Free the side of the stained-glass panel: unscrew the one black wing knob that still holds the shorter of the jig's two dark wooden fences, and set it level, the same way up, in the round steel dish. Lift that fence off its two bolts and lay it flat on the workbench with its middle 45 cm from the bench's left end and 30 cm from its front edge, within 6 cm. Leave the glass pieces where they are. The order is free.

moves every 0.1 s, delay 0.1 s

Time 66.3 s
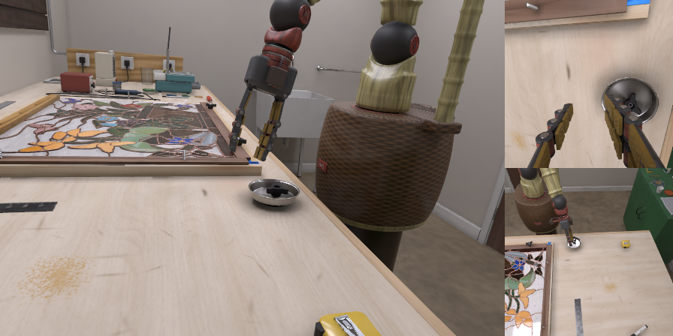C518 R498547436472592474593533516050e566401499

R474491508486516509500
R479493507488512507500
R484494506491508505500
R492497505495504503500
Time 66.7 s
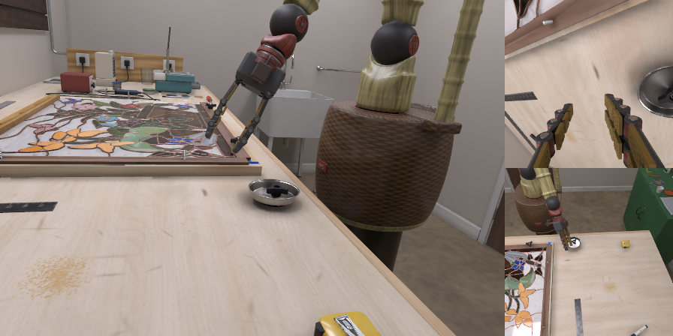C518 R488544438456582464590543489050e565402502

hold
hold
hold
R483501506500509493500
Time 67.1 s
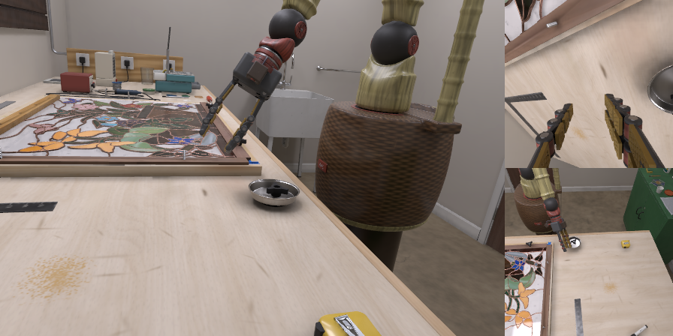C518 R486544439454581463589544486050e565402502

R464503511499519486500
R451505514499525483500
R448506516499526482500
R447505518499528482500
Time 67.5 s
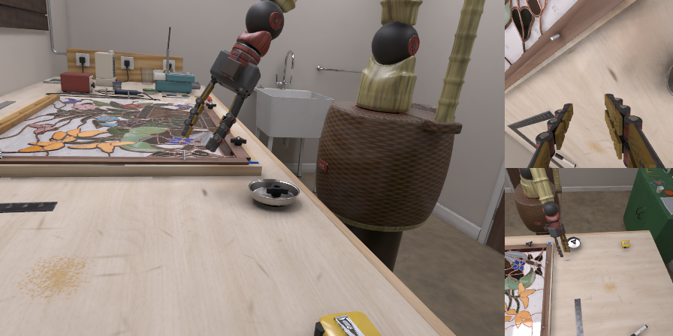C518 R471547442462589474588526462050e552407498

R449503517500529483500
R450503516501529484500
R450504516501530485500
R451505515502530485500
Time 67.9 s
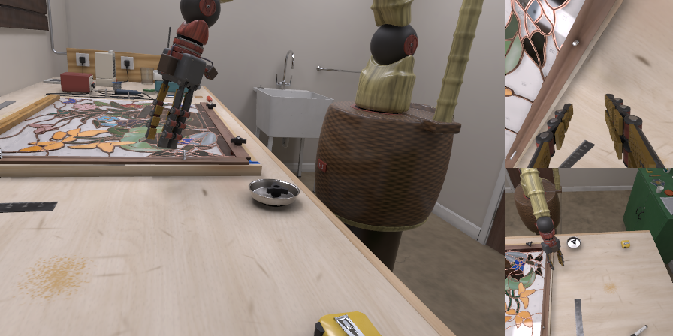C518 R448549447479597488569506428050e533418495

R452505515502528486500
R455506514503525488500
R460508513503522490500
R469512510502515494500
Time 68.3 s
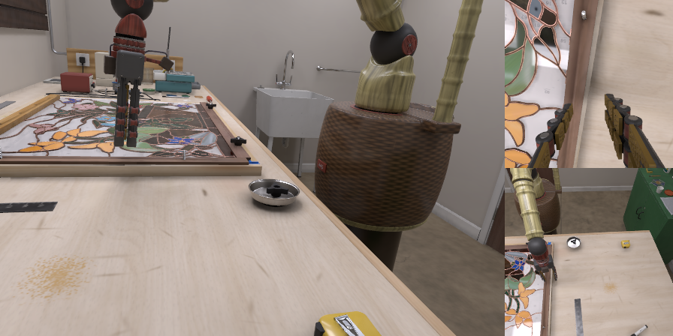C518 R427552452496600498536499407050e515438493

R477515508501508498500
R486514506
R491510504
R497505502
